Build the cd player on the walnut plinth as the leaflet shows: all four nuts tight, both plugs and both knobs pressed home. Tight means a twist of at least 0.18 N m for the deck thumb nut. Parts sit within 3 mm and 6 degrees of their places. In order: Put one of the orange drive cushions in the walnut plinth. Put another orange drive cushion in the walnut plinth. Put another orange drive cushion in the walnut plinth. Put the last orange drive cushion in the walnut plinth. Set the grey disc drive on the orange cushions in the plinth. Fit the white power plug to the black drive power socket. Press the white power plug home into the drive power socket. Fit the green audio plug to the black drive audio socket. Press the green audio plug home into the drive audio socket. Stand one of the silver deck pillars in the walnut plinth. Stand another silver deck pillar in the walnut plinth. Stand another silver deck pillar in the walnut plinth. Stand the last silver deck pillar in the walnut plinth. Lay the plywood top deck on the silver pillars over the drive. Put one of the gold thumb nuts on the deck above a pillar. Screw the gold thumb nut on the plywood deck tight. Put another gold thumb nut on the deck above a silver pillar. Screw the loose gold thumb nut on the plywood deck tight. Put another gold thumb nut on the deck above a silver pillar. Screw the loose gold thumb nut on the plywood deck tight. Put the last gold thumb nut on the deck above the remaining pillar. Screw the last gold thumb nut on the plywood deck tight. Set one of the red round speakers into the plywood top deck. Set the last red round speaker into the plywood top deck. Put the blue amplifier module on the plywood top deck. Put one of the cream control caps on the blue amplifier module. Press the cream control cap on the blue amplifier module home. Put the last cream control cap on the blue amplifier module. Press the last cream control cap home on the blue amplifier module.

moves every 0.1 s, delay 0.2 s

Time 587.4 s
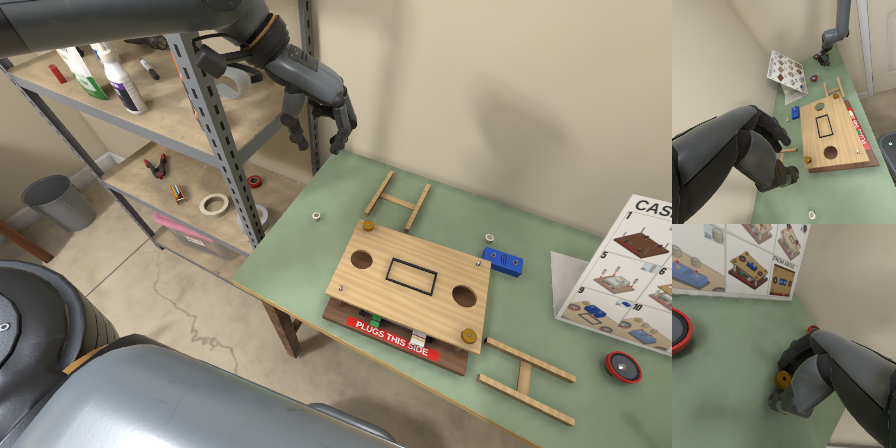C553 R658666252500600500599500515040t517518623i526575624m506575625r487540567e624543199 L492575346500600500400500498032t517478623i526429625m506429625r487460566e395526299

R502498500
Ri500496500m500495500
R501499500t500504500i500496500m500494500
Rt500503500i500496500m500495500
Rt500503500i500496500m500494500
Rt500504500i500496500m500494500
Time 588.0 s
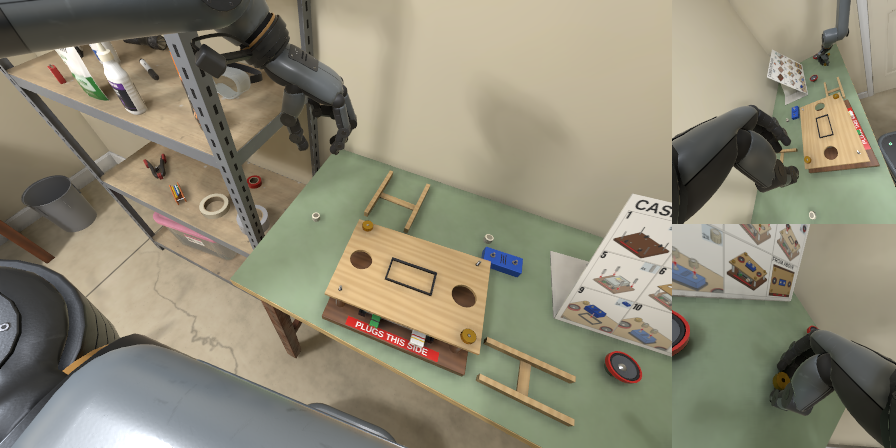C553 R658665252500600500599500515028t517524623i526569624m506568625r487540567e623543198 L492575346500600500400500498032t517478623i526429625m506429625r487460566e395526299

R500501500t500504500i500496500m500494500
Rt500504500i500496500m500494499
Rt500499500i500496500m500500499
Rt500501500i500501500m500498499
Rt501508498i500498499m500496498r500500499
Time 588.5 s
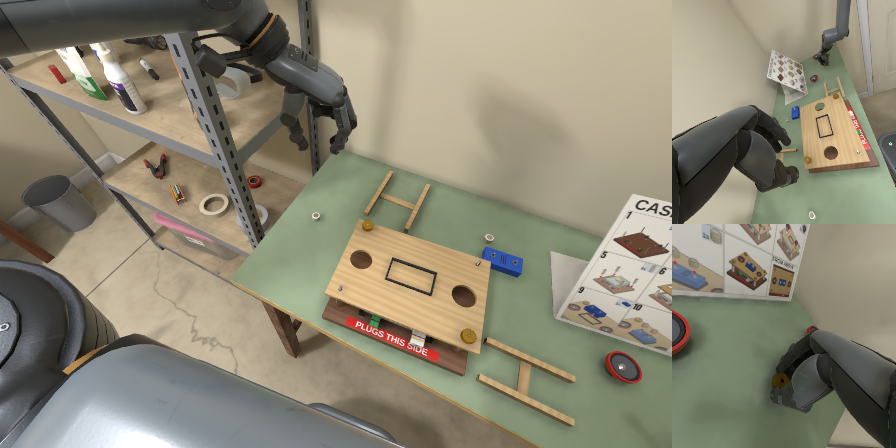C553 R658665252500600500599500515019t517527624i525564625m506561625r487540567e623543199 L492575346500600500400500498032t517478623i526429625m506429625r487460566e395526299

Rt501514497i500496499m500493498r500500497
Rt501515496i500494498
R500498501i499493498m500493497r500500497
R497486506500498500500m500492497r500500497
R494474514500494500500t501511497i500494498m500493497r500500497
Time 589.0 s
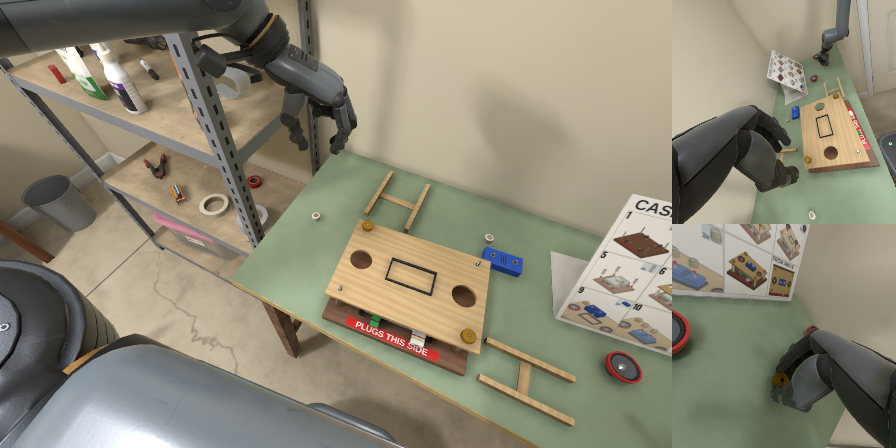C553 R658666252500600500599500515017t517529623i525564624m506560625r487540564e623543198 L492575346500600500400500498032t517478623i526429625m506429625r487460566e395526299

R487471527500489500500t501510498i500495499m500494498r500500497
R481475539500484500500r500500497
R480478544500482500500t501512497i500494499m500493498
R480480544500482501500t501514496i499493498m500492497r500501498
R479481542500482501500t502516496i499492498r500501498
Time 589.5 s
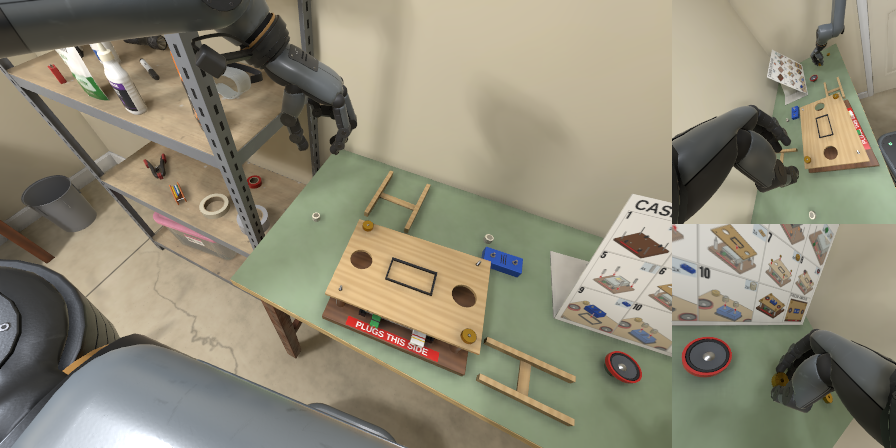C553 R652653265500600500594500533017t517528624i525564625m506560625r487540559e623536199 L492575346500600500400500498032t517478623i526429625m506429625r487460566e395526299

R479481541500481500500
R479481540500481500500t501513497i500494498m500493497r500501499
R478482539500482501500t501510497i500495498m500494497
R478483538500482501500r500502499
R479483536500482500500t501511497
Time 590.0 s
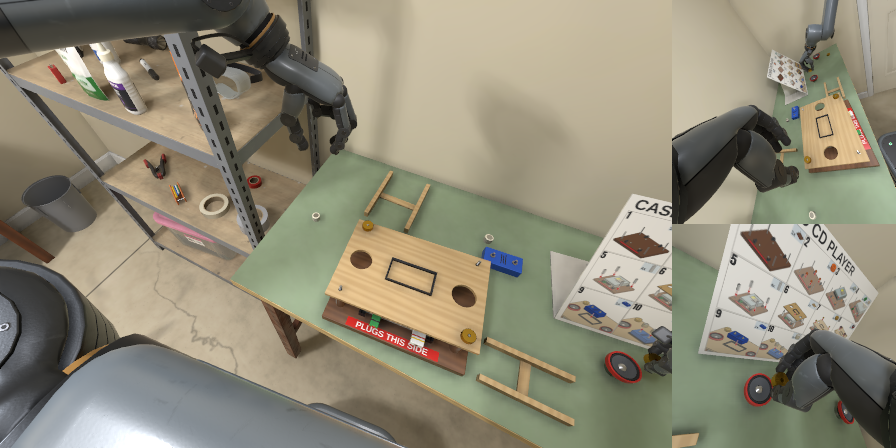C553 R640643287500600500577500564016t517528624i525563625m506560625r487541557e623536201 L492575346500600500400500498032t517478623i526429625m506429625r487460566e395526299

R478484534500481500500
R478484532500481500500
R478485531501482500500
R478486528501482501500
R478487525500481501500e503504512
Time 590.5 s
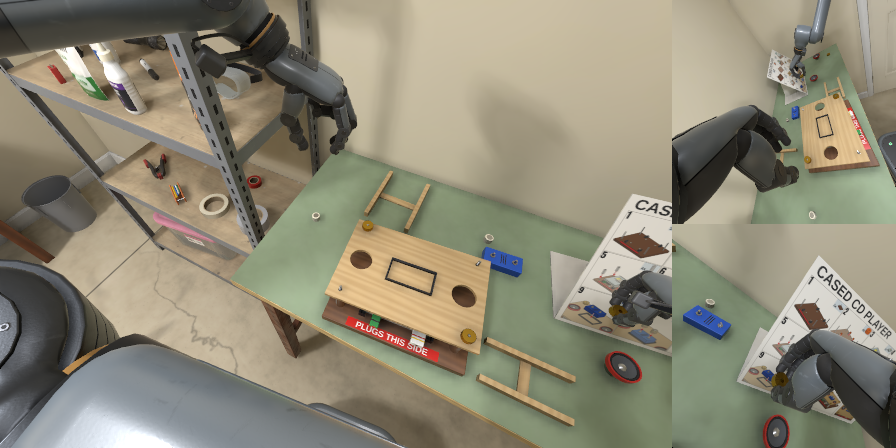C553 R628633306500600500551500586017t517528623i525563624m506560625r486543556e625541205 L492575346500600500400500498032t517478623i526429625m506429625r487460566e395526299

R478488523500481500500e503503512
R478489521500482500500
R478491518500482500500
R479492516500481500500
R479493514500481500500
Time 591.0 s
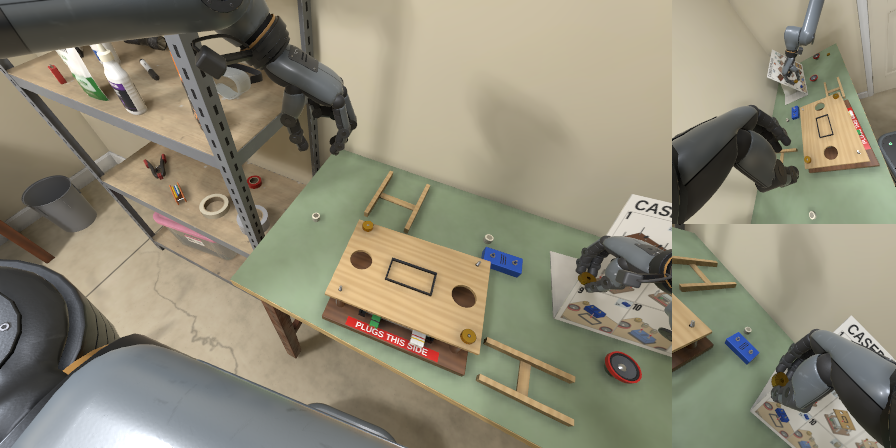C553 R615627319500600500518500598017t517528623i525563624m506560625r486543556e627545211 L492575346500600500400500498032t517478623i526429625m506429625r487460566e395526299

R479494513500482501500
R481495511500482500500
R481496509500481500500
R482497507500481500500
R483498506500481500500
